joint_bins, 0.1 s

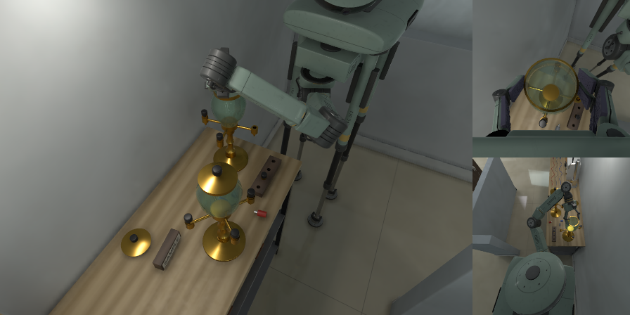R joints -34 110 58 79 24 115 66, 565 -156 342, -57 -36 -74, -53 85 0, 91. Torso joints 603. Base. Camera 1170 336 922, -52 -40 -76, -60 80 -1

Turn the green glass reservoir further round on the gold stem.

128 128 128 128 129 129 129 174 128 128 128 128
